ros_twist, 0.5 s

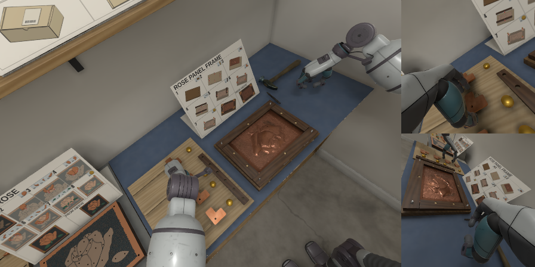R 681 -345 905, 0 0 -100, 53 85 0, 11, tips 24 36 133, 26 81 135, 8 54 93. L 671 369 845, 2 0 -100, -99 -15 -2, 70, tips 22 -13 153, 30 -103 154, 5 -103 154. Base. Camera 341 328 1607, 52 -16 -84, -52 -84 -16

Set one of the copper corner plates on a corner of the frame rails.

right_twist: {linear: {x: 0.000, y: 0.000, z: 0.000}, angular: {x: 0.00, y: 0.00, z: 0.00}}
right_gripper: {position: 0.011}
right_thumb: {thumb_x: 0.000, thumb_y: 0.000, thumb_z: 0.000}
right_index: {index_x: 0.000, index_y: 0.000, index_z: 0.000}
right_middle: {middle_x: 0.000, middle_y: 0.000, middle_z: 0.000}
left_twist: {linear: {x: 0.000, y: -0.005, z: -0.032}, angular: {x: 0.00, y: 0.00, z: 0.00}}
left_gripper: {position: 0.069}
left_thumb: {thumb_x: 0.000, thumb_y: 0.000, thumb_z: 0.000}
left_index: {index_x: 0.000, index_y: 0.000, index_z: 0.000}
left_middle: {middle_x: 0.000, middle_y: 0.000, middle_z: 0.000}
cmd_vel: {linear: {x: 0.000, y: 0.000}, angular: {z: 0.000}}
